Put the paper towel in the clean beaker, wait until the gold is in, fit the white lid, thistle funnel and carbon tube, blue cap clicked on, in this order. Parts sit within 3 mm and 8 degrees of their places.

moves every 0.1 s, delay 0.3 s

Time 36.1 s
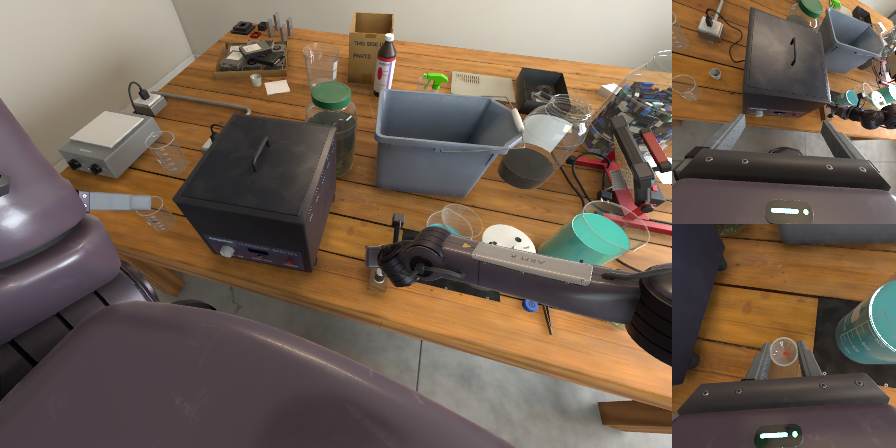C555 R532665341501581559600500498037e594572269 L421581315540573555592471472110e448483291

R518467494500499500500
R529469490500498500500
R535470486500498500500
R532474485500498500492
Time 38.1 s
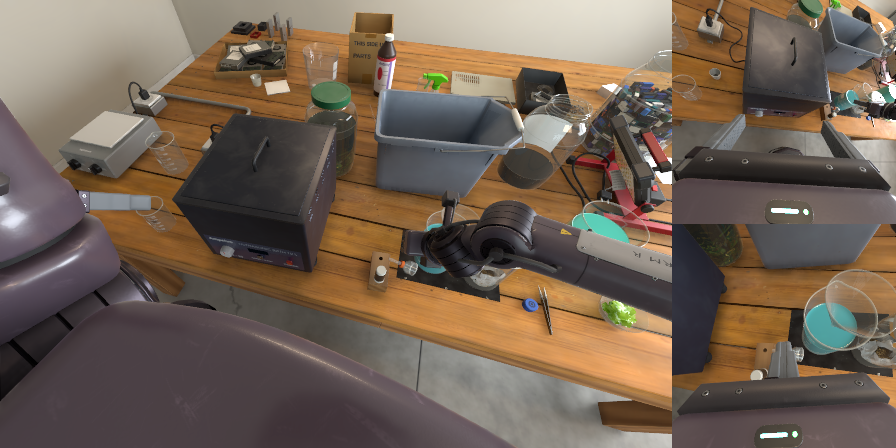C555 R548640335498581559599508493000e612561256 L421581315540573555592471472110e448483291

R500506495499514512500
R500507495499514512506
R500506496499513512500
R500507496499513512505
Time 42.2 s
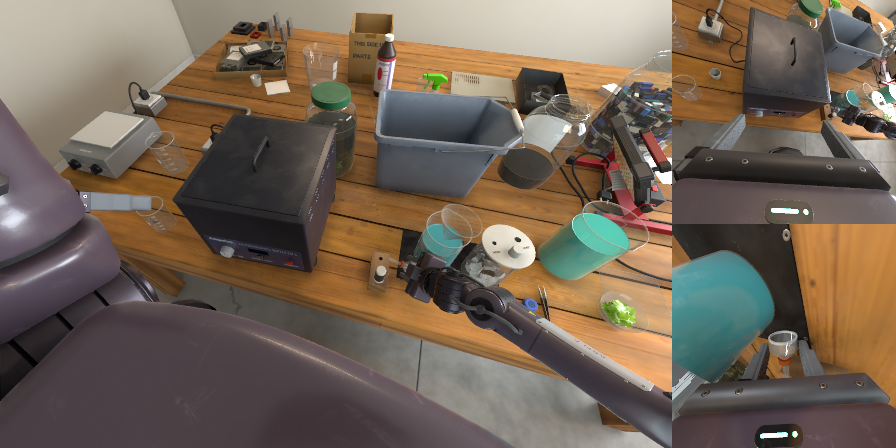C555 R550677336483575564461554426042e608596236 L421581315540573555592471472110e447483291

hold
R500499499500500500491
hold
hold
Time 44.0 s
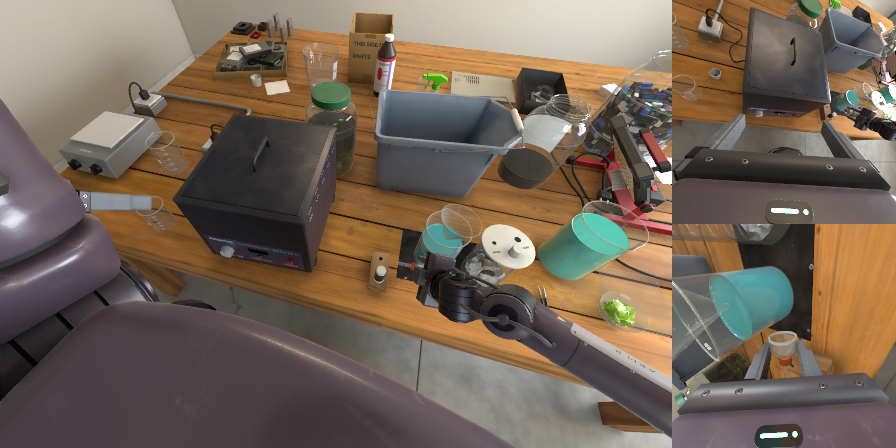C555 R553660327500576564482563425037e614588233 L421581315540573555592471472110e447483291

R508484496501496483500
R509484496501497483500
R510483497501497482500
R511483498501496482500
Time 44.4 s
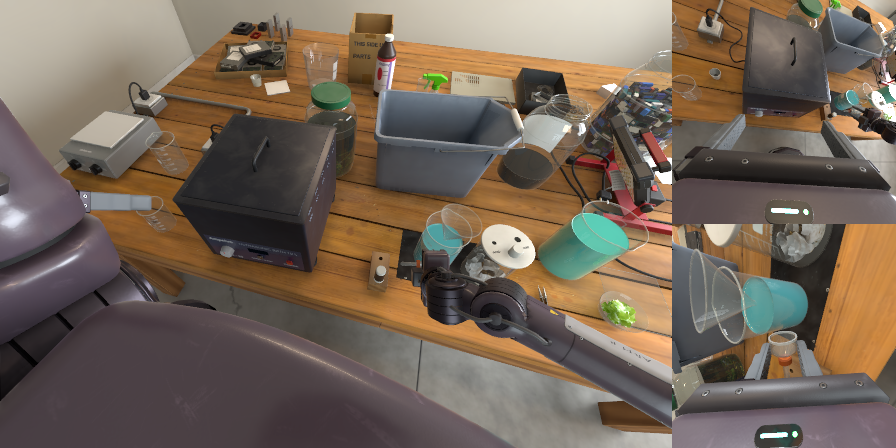C555 R556653326517573566505567426037e614586237 L421581315540573555592471472110e447483291

R513484497501496482500
R514483497502496483500
R515483498502496483500
R515483498501497482500
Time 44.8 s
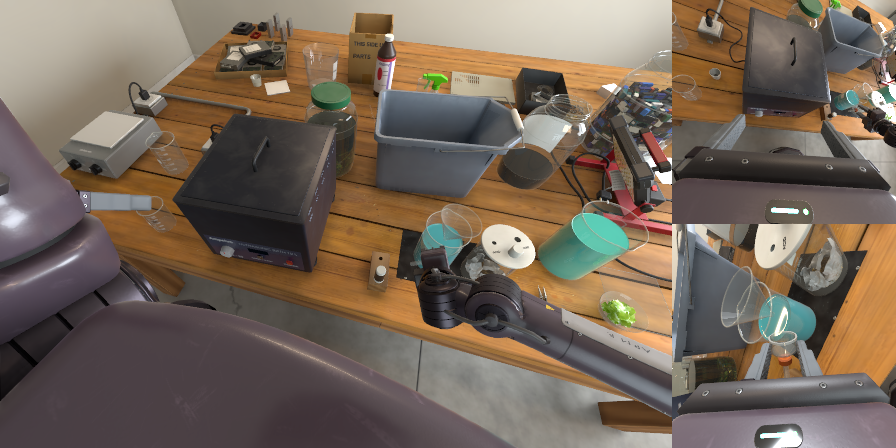C555 R560645325532565569527563427037e614582241 L421581315540573555592471472110e447483291

R514483498501497482500
R514483498501496482500
R515483499501496482500
R516483500501497483500
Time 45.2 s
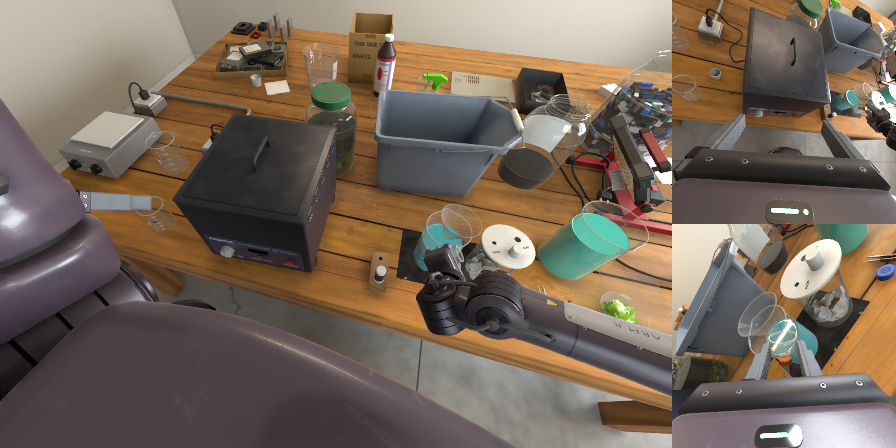C555 R566638324544553572547555431037e614575246 L421581315540573555592471472110e447483291

R518484502501497483500
R519485504501496482500
R521486506501496482500
R522488508501497483500
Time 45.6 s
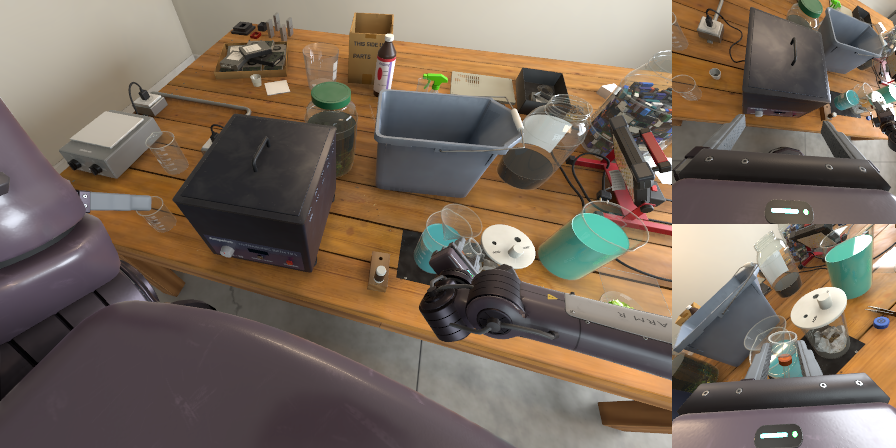C555 R573631324552539576564541435037e614567250 L421581315540573555592471472110e447483291

R525490512501496483500
R528492514501496483500
R528493515501497483500
R525495514501498485500
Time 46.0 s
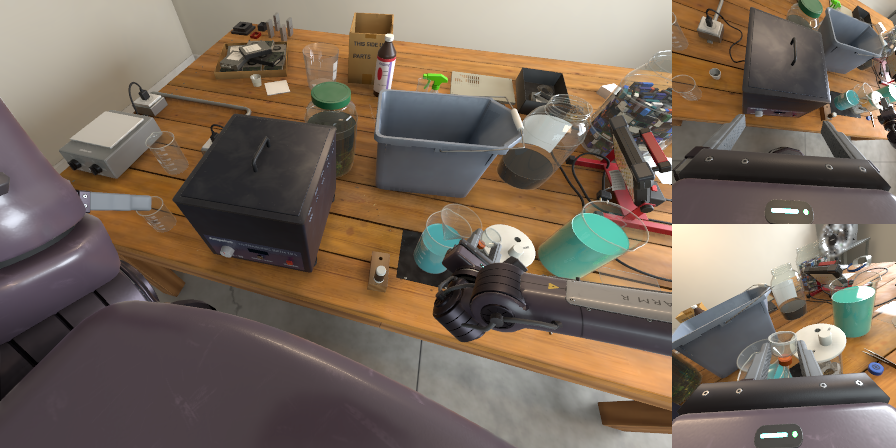C555 R582625327556523580577522440037e612557256 L421581315540573555592471472110e447483291

R516503509501498491500
R507510503500499496500
R502508499
hold
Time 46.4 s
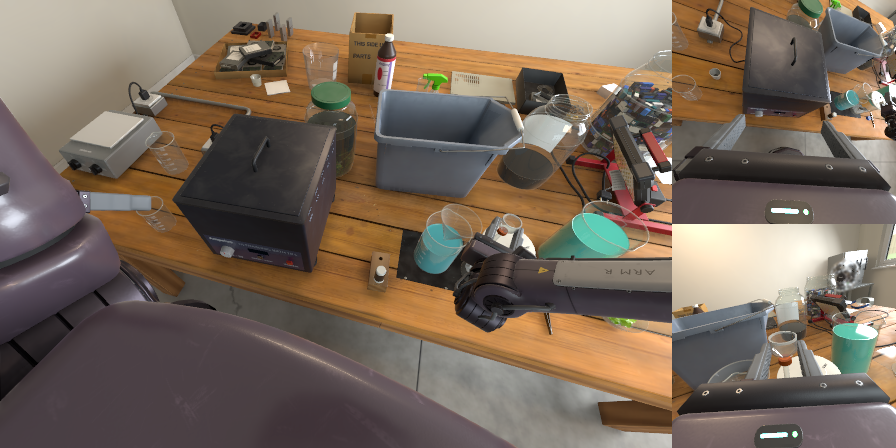C555 R594622334555507583583503445037e604546265 L421581315540573555592471472110e447483291

hold
hold
hold
R500503498
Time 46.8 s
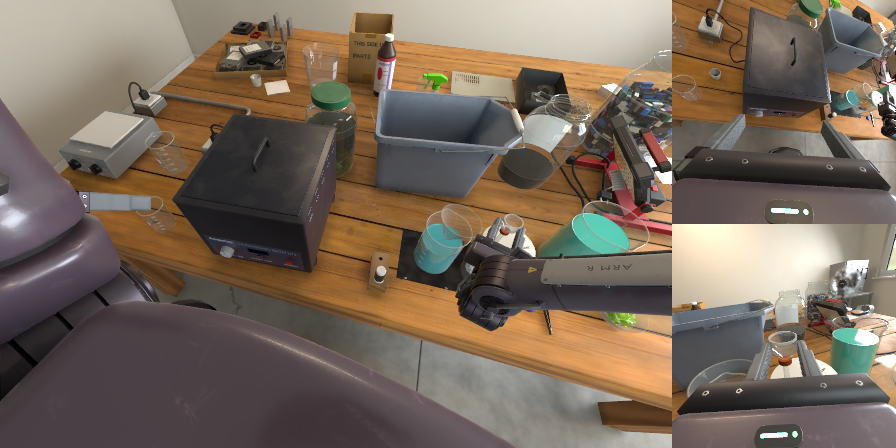C555 R595625336555505584584500445037e601546267 L420581315540573555592471472110e447483291

R499506497
R499508497
R500510498
R500513498
R500514499
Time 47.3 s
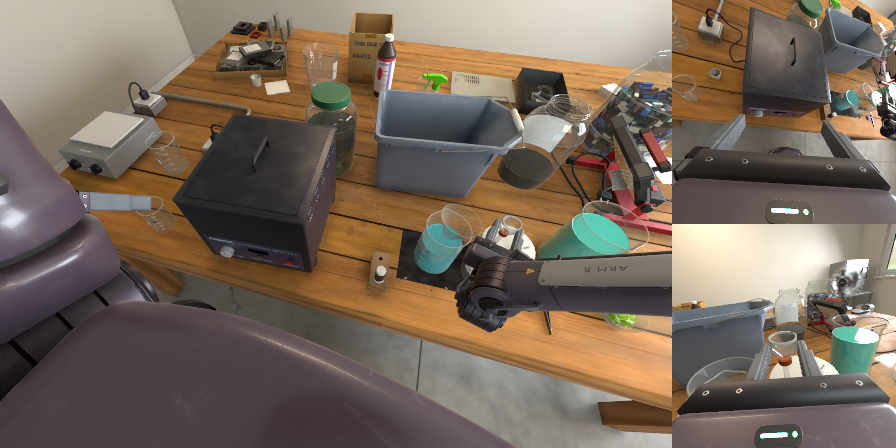C555 R595627335555506584584500445037e601547268 L421581315540573555592471472110e447483291

R500515499
R500514498
R500508498
R501502499
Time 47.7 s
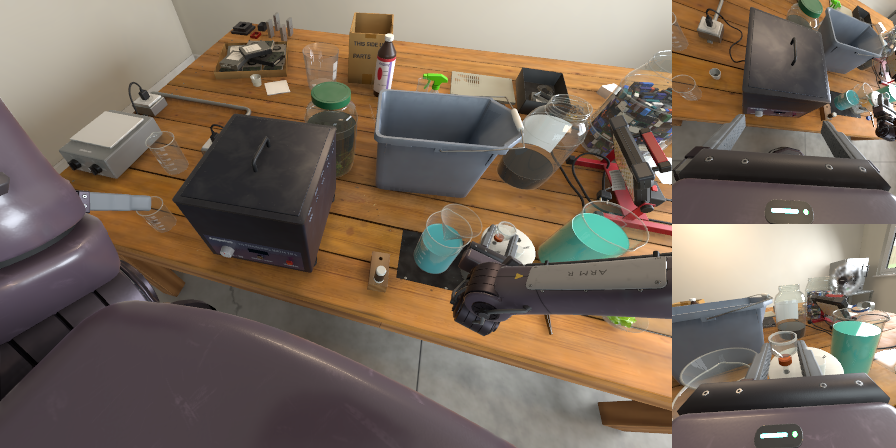C555 R595632335555505584584500445037e598551270 L421581315540573555592471472110e447483291

hold
hold
hold
hold
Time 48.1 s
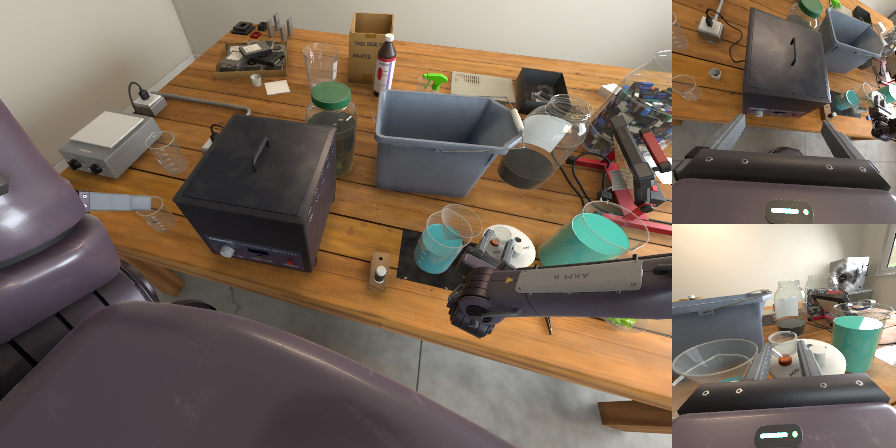C555 R595636335555505584584500445037e597554271 L421581315540573555592471472110e447483291

R500500498500500500510
R500500498500500500505
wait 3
R501499499
hold
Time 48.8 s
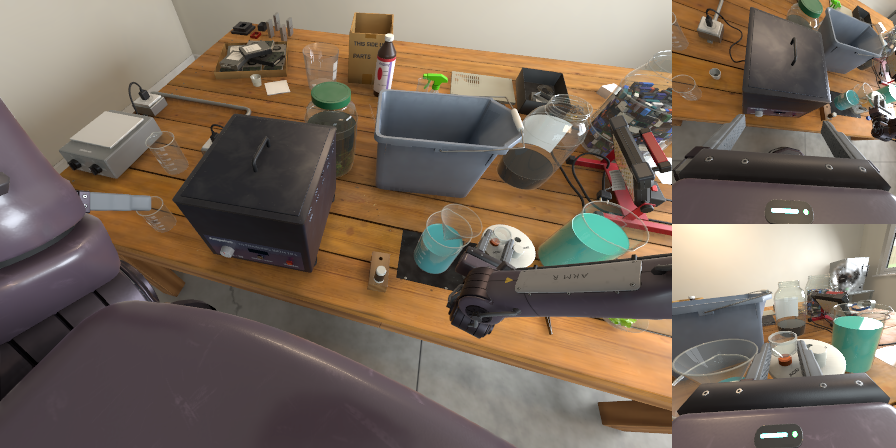C555 R595636335555505584584500445040e597555271 L421581315540573555592471472110e447483291

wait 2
R496498492496500503500
R491496484492500506500
R486494481490498507500
R481494480490496507500
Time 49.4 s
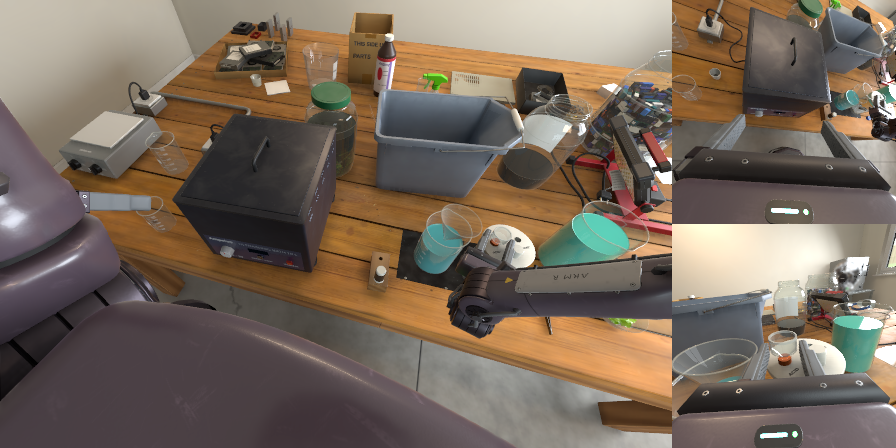C555 R595636335555505584584500445042e597554271 L421581315540573555592471472110e447483291

R472495482489493506500
R464497484488491506503e497486500
R460501487488490506500
R457505491488490506500
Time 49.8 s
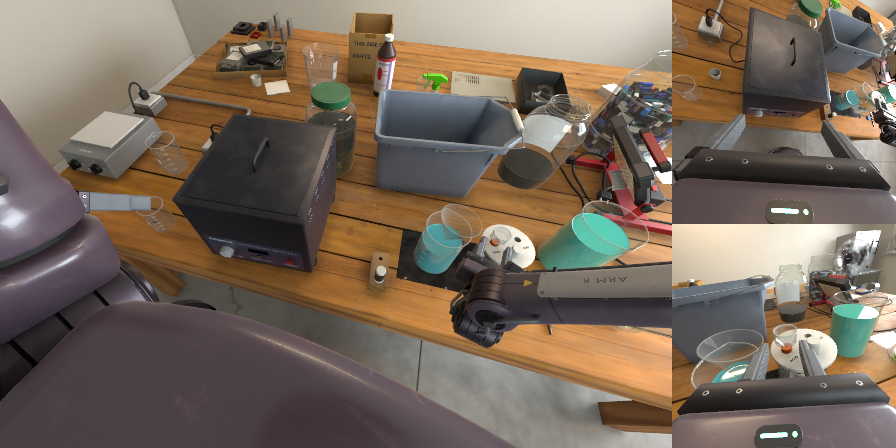C555 R589634328551522583585500448042e602548266 L420581315540573555592471472110e447483291

R457509495487490506500
R457512497487490505500
R457513500487490504500
R458515501486490504500
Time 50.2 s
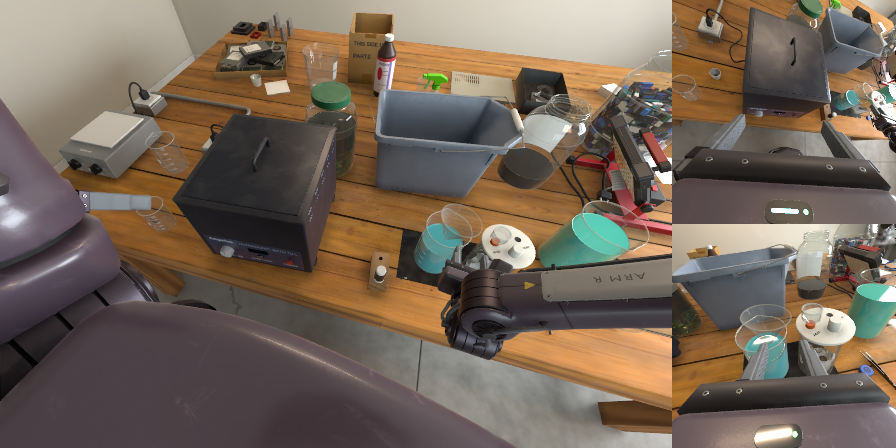C555 R572635322535542584592500461045e600542268 L421581315540573555592471472110e448483291

R459515502486490504500e488497507
R459516502487490503500e492505505
R460517502487489503500e489506507
R461516501487490502500e485505508
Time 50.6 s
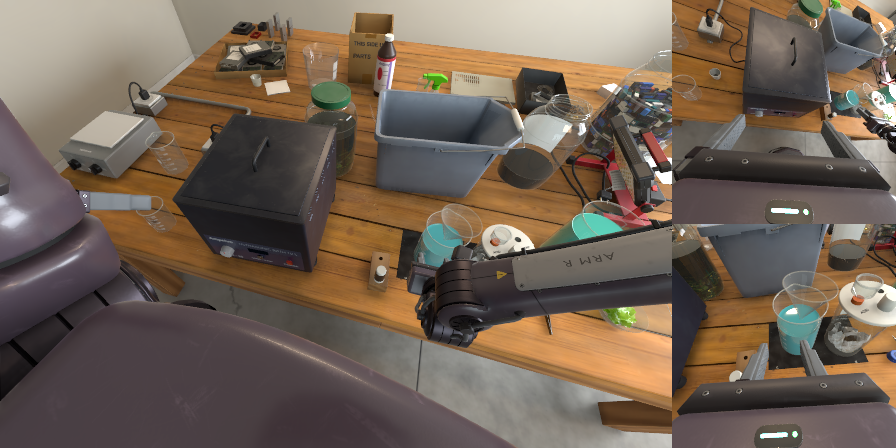C555 R553641323520561577597499476045e591537274 L421581315540573555592471472110e448483291

R468514501488492501500e486505507
R477512501491493501500e488503506
R488506500e494502503
R497501499499499501500
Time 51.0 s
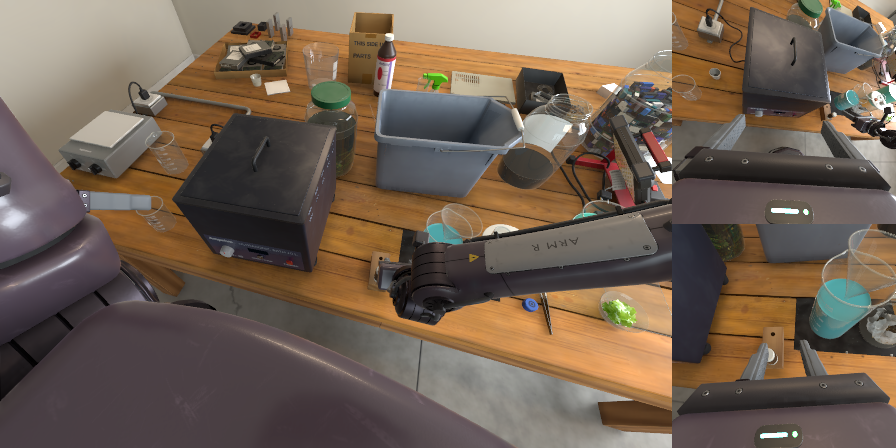C555 R535649324506576565600500491045e585540277 L421581315540573555592471472110e448483291

hold
hold
hold
hold
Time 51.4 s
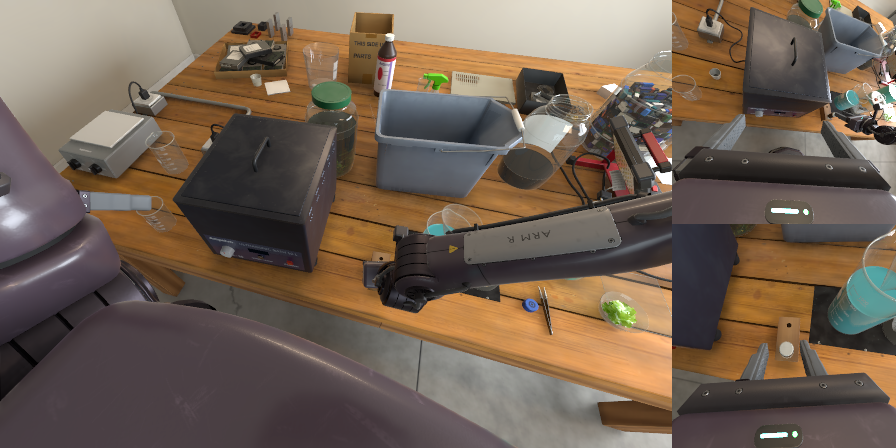C555 R529652324501581559600500498045e583541278 L421581315540573555592471472110e448483291

R501507502
R502515505e502516501
R502518504e507524500
R502517501e509525497
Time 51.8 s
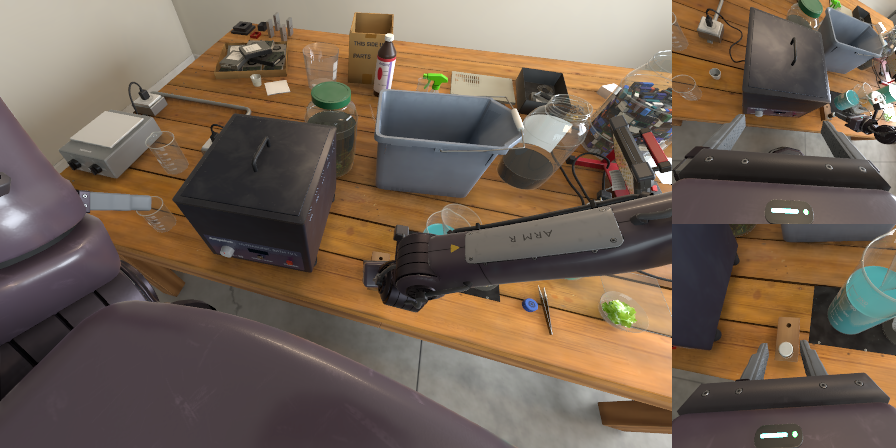C555 R529652324501581559600500497045e582541278 L421581315540573555592471472110e448483291

R501516499e508524497
R500515499e503519498 Le499499501
R500509499
hold
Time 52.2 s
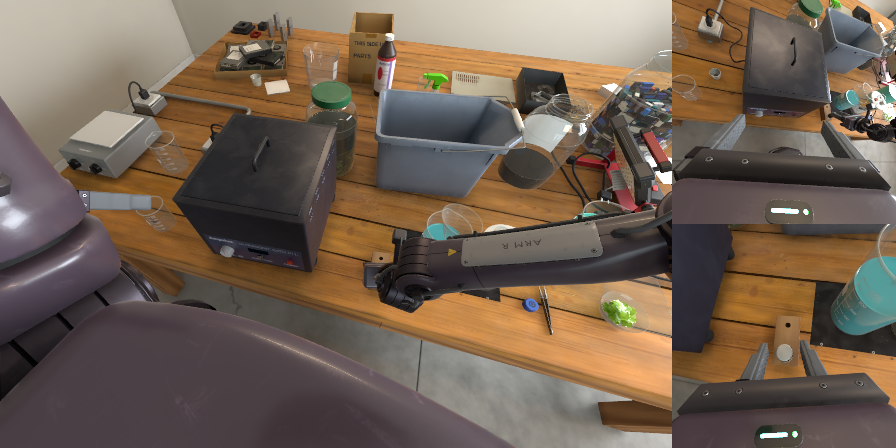C555 R529659326501581558600500497045e585550278 L421581315540573555592471472110e448483290

hold
R500498499500500500460
R501499499500500500460
R501499499500500500460
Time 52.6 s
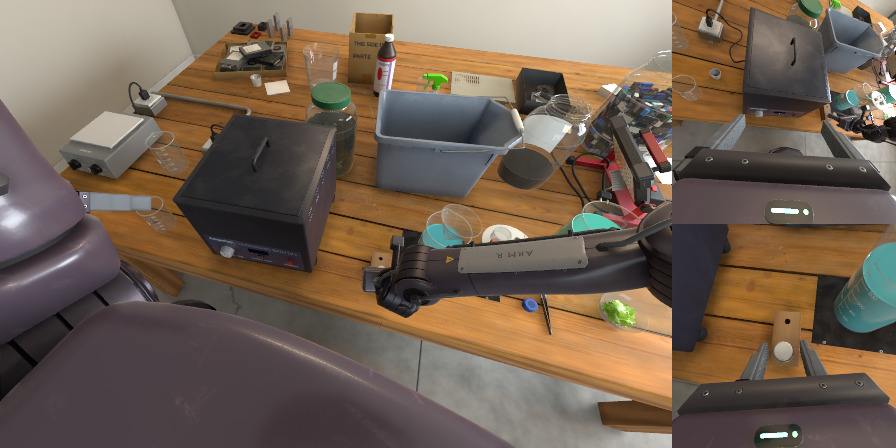C555 R529664326501581559600500497045e585555278 L421581315540573555592471472110e448483291

hold
R500499499500500500469
hold
hold
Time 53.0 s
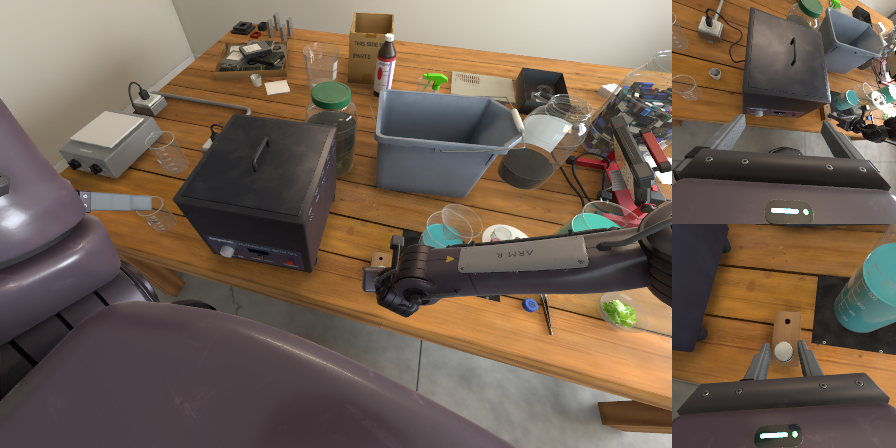C555 R529664326501581558600500497031e585555277 L421581315540573555592471472110e448483291

R500499498
hold
hold
hold
hold
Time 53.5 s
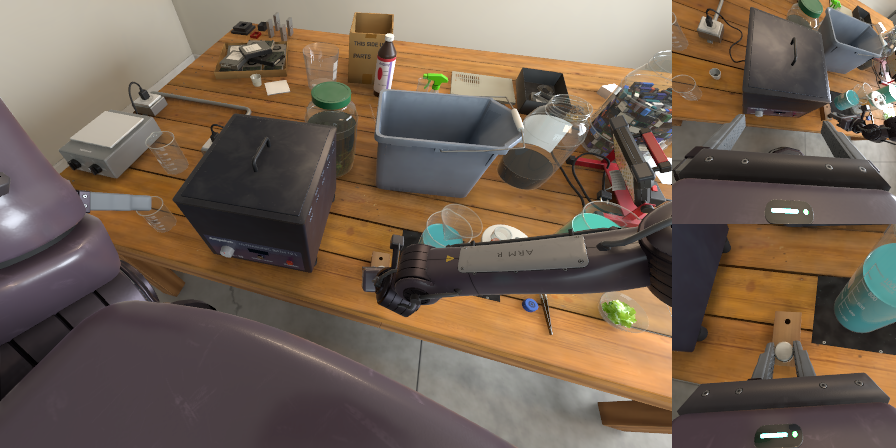C555 R529664326501581558600500497026e586555277 L421581315540573555592471472110e448483291

hold
R500487499
R502475499
R510472499500502500500
R519473500500503500500
R532472500500504500500
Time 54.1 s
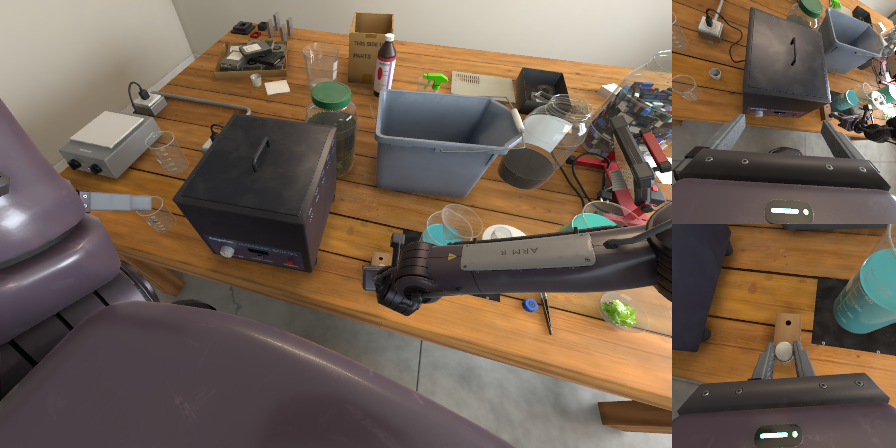C555 R529660326501581558600500497026e586554277 L421581315540573555592471472110e448483290

R542472499500505500500
R545473497500506500500e527475476
R545473496500506499500e525475474
R544472495500506499500e525479471
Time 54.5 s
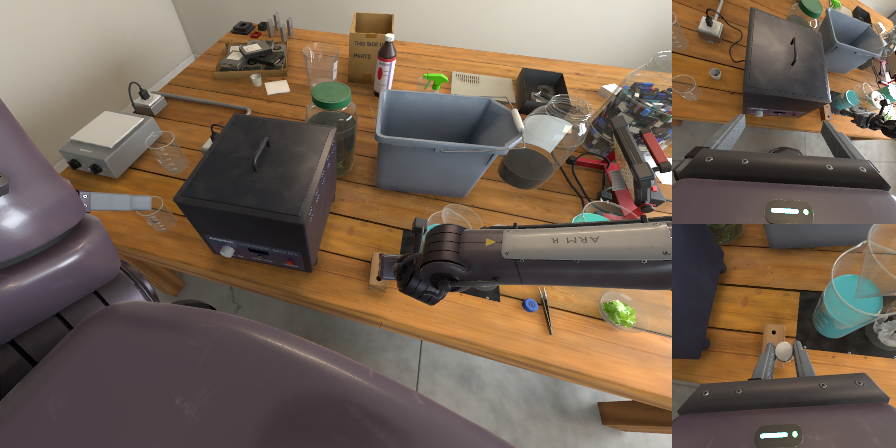C555 R540648327504581558600500492026e594545272 L421581315540573555592471472110e448483291

R543471495500506500500e524481468
R543471494500506500500e527488462
R544471493500506500500e527497460
R545472494500506500500e522495461
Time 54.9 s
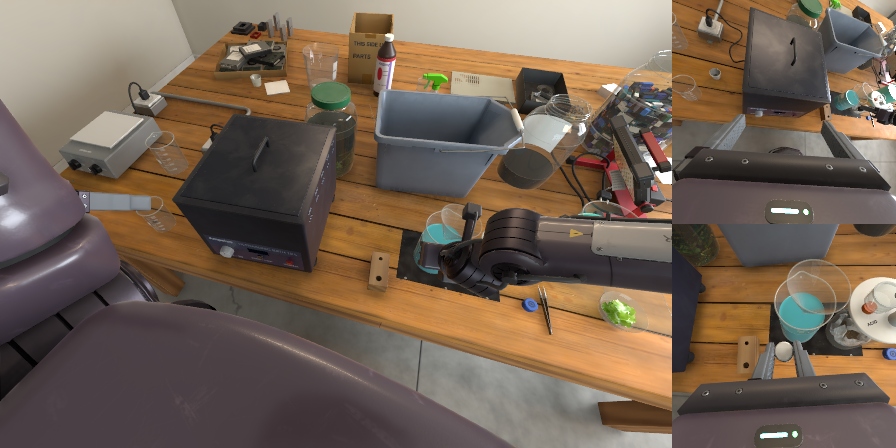C555 R559636325510581557599500483026e606535260 L421581315540573555592471472110e447483291

R545473496501506500500e516492463
R546475499500506500500
R546480505500506500500
R546489514500507499500e506506488
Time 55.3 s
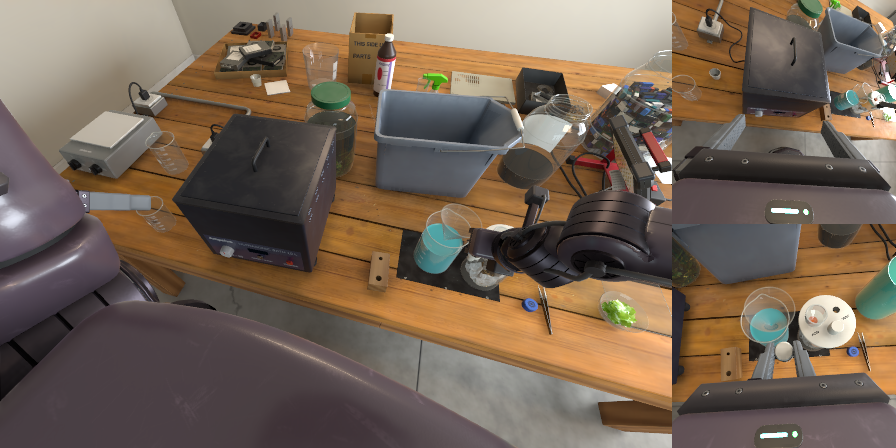C555 R579623324515581556597500475026e617531243 L420581315540573555592471472110e447483291

R544499522500507499500e504513500
R537509527500506500500e500513512
R528515527501505500500e496510519
R516517518501503499500
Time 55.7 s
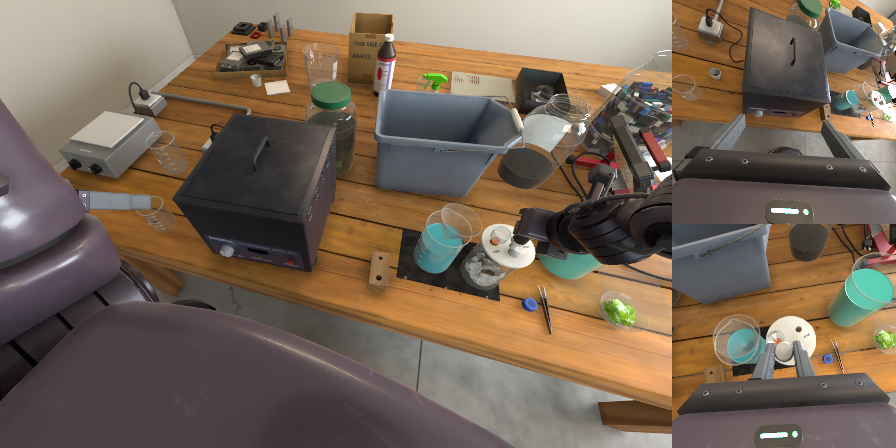C555 R599617328520581555594500465026e622530232 L421580315540573555592471472110e448483291

R507515508
R501508501
R499502499
hold
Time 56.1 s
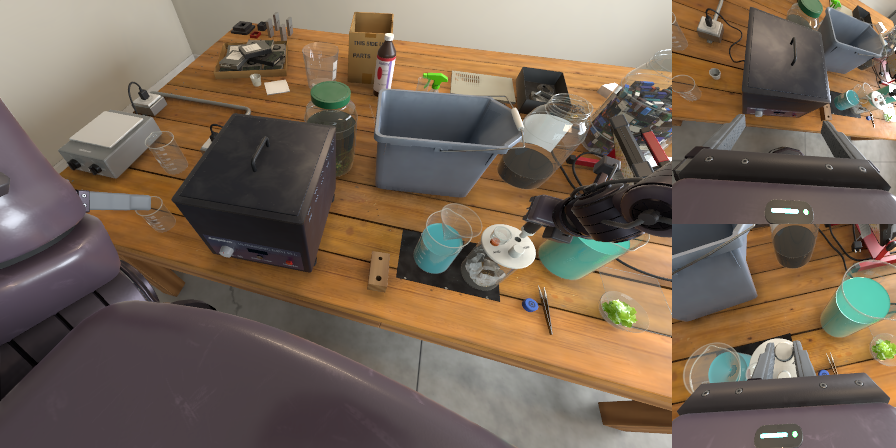C555 R610623337524581553591500460026e621535237 L420581315540573555592471472110e447483290

hold
hold
hold
hold
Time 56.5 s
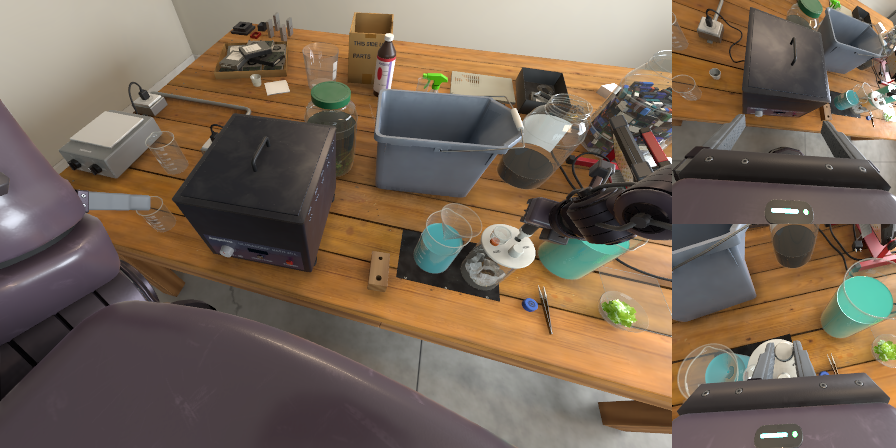C555 R610625338524581554591500460026e621536238 L420581315540573555592471472110e447483291

R499499499
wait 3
R500503498
R500507498
R500510498
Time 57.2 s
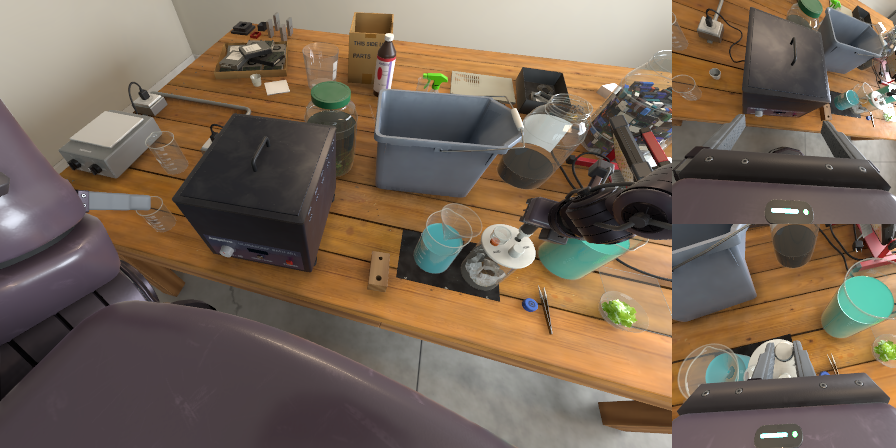C555 R610625338524581554591500460026e621536238 L420581315540573555592471472110e447483291

R500511499
R499513499
R499513499500501500515
R500508499
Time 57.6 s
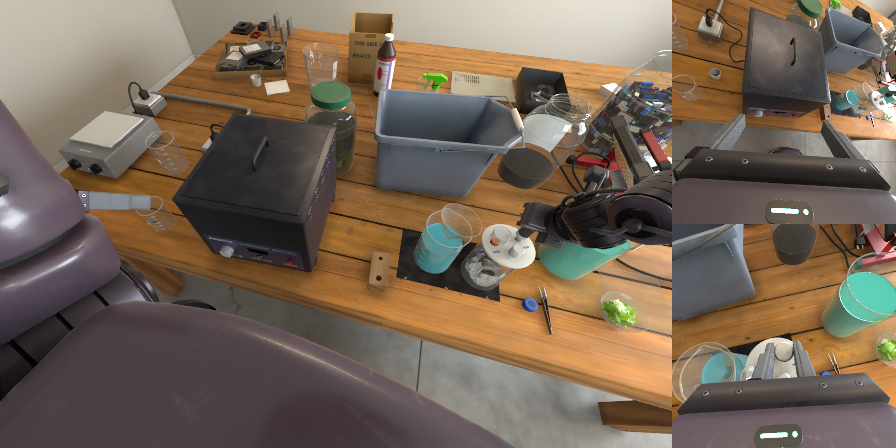C555 R610629338524581554591500460026e621537239 L420581315540573555592471472110e447483291

hold
R500500498
hold
hold
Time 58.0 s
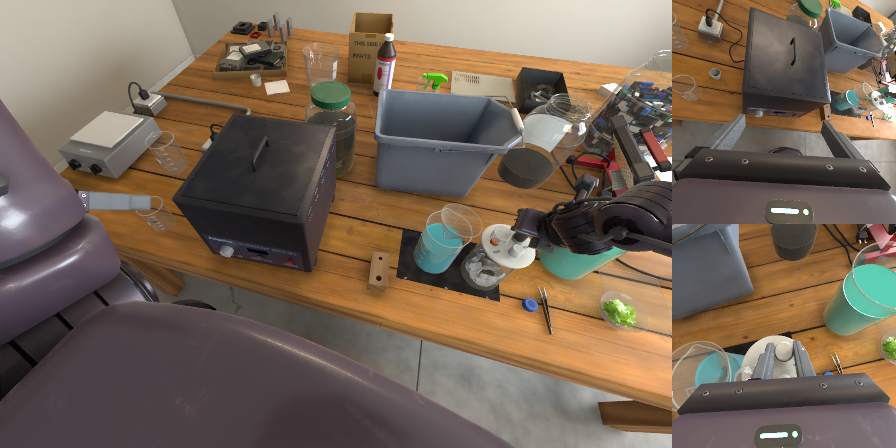C555 R610633338524581553591500459026e621540241 L420581315540573555592471472110e447483291

hold
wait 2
R500488498
R501478496500500500503
R503478485
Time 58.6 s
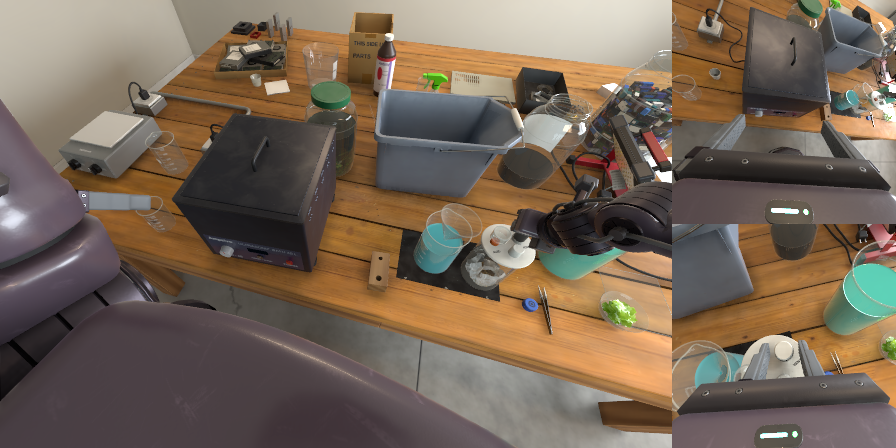C555 R610633338524581553591500459041e621540240 L420581315540573555592471472110e447483291

R506484473499502501508e507491477
R511495462498503501500e510501469
R515507456498503501510e512513462
R517522459499503501500e510519466
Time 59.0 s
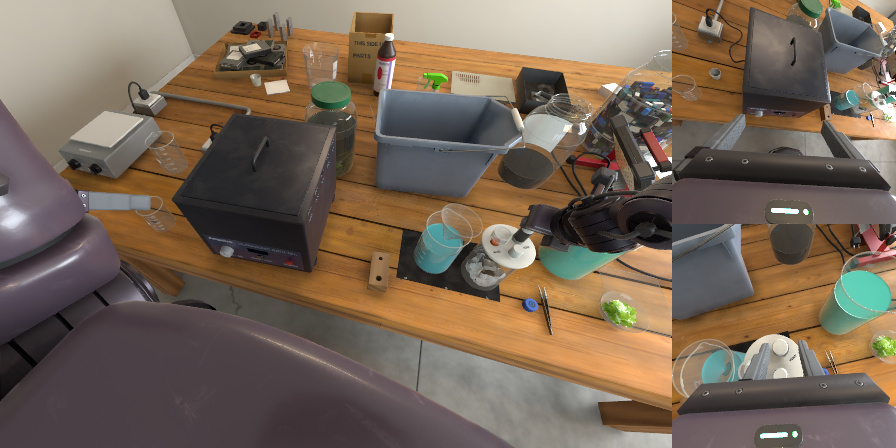C555 R611626333524581553591500458041e622537236 L420581315540573555592471472110e447483290

R518532468499503501500e507523473
R516540477498503501500e504524485
R515544485498504500500
R513547490499504500500e501522504
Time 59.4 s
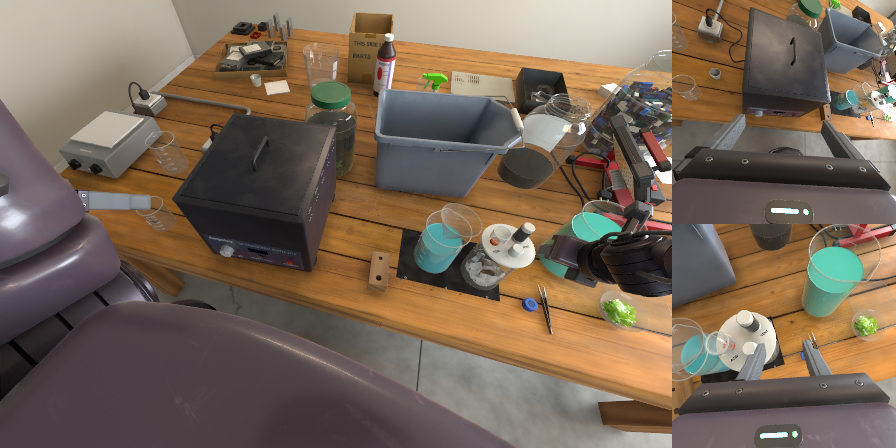C555 R617631317525583550589500454052e626540221 L420580315540573555592471472110e447483291

R510547493499503501500e499524507
R509547495499503501500e498519515
R508545497499503501500
R506537498
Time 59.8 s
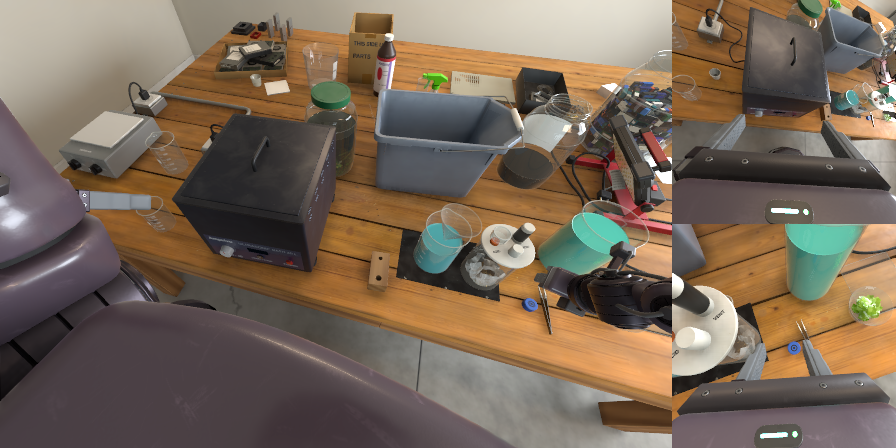C555 R624652310527584546586500449052e628551217 L421581315540573555592471472110e447483291

R503526500499502500500
R501513500
hold
hold
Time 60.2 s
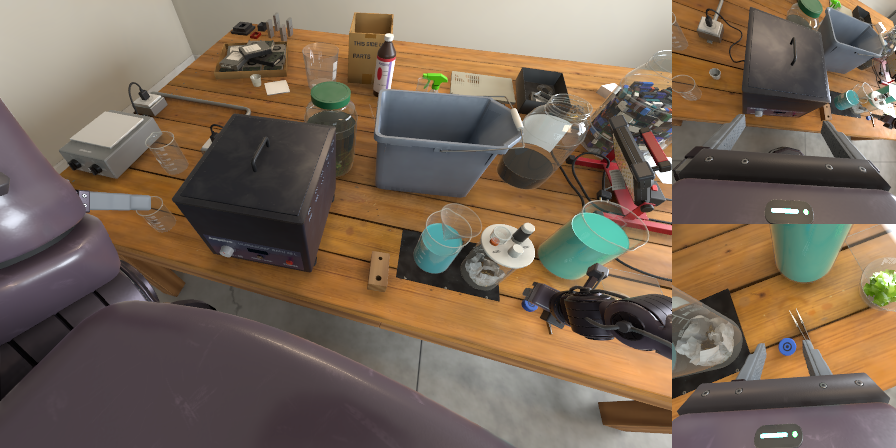C555 R627670310528586543584500446052e626559224 L420581315540573555592472472110e447483291

hold
R502502501500500500494
R504506503500500500490
R503508503
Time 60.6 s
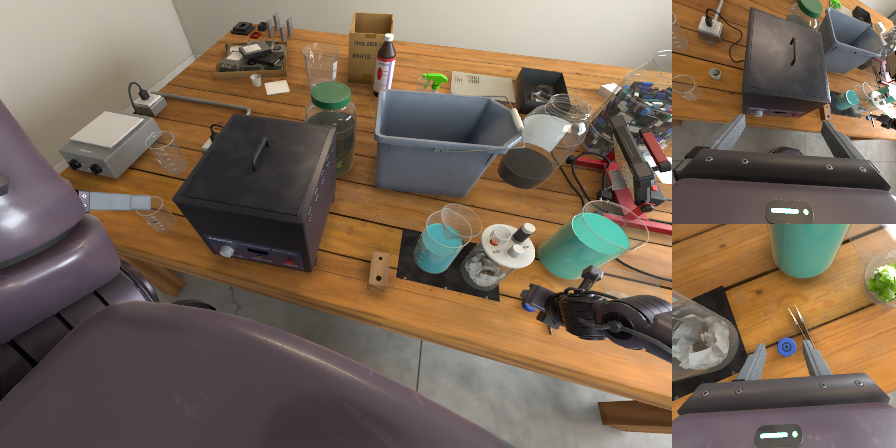C555 R627672310528586543584500445052e626561226 L420581315540573555592471472110e447483291

R503509502
R502509501
R501510499
R500511499
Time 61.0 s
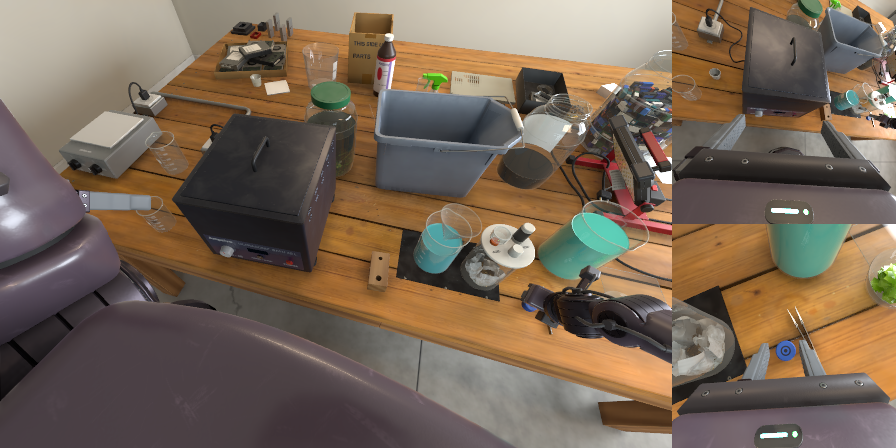C555 R629675311528586543584500445042e625562227 L420581315540573555592471472110e447483291

R499510499
R499506499
R500501499
hold
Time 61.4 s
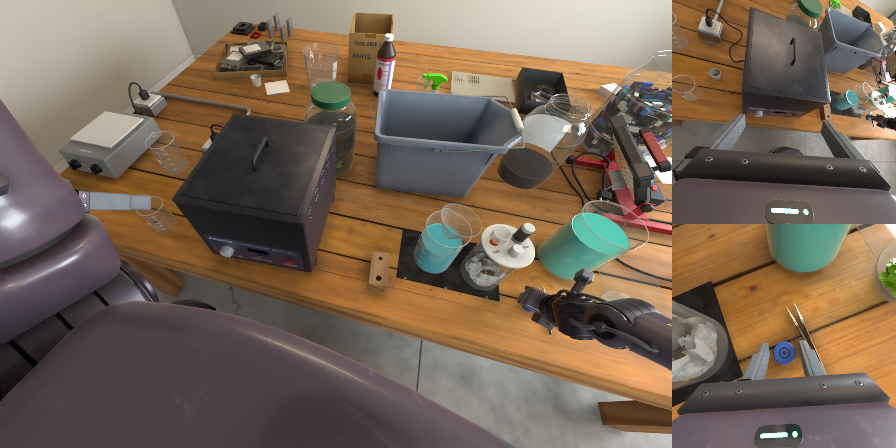C555 R629680312528586543584500445042e624565230 L420581315540573555592471472110e447483291

R500498499501500500460
R500499499501500500460
R499499499500500500460
R499499500500500500463
